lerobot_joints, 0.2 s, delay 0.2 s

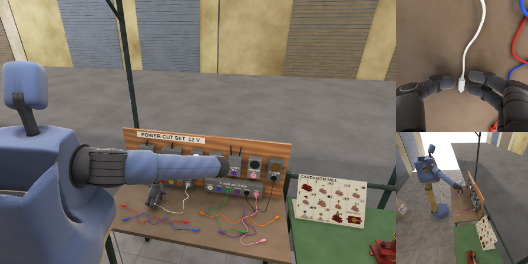R joints 59 47 -90 109 -65 -26 -13, 606 -201 13, 5 12 -99, -92 38 0, 24, tips 0 -24 158, 15 22 160, -15 22 160. Torso joints 911. Base. Camera -593 -644 1197, 88 11 -46, 11 -99 -1
{"j1.pos": 58.6, "j2.pos": 47.2, "j3.pos": -90.2, "j4.pos": 109.1, "j5.pos": -65.5, "j6.pos": -26.1, "j7.pos": -13.3, "grip.pos": 16, "thumb_x.pos": 0.0, "thumb_y.pos": -23.9, "thumb_z.pos": 158.0, "index_x.pos": 15.2, "index_y.pos": 22.2, "index_z.pos": 159.7, "middle_x.pos": -15.2, "middle_y.pos": 22.2, "middle_z.pos": 160.0, "t1.pos": 911.1, "forward.pos": 0.0, "left.pos": 0.0, "turn_left.pos": 0.0}

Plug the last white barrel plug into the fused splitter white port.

{"j1.pos": 58.0, "j2.pos": 46.9, "j3.pos": -90.3, "j4.pos": 108.3, "j5.pos": -64.6, "j6.pos": -26.5, "j7.pos": -14.1, "grip.pos": 13, "thumb_x.pos": 0.0, "thumb_y.pos": -21.6, "thumb_z.pos": 157.7, "index_x.pos": 15.2, "index_y.pos": 20.3, "index_z.pos": 159.4, "middle_x.pos": -15.2, "middle_y.pos": 19.0, "middle_z.pos": 159.7, "t1.pos": 911.1, "forward.pos": 0.0, "left.pos": -0.1, "turn_left.pos": 0.0}
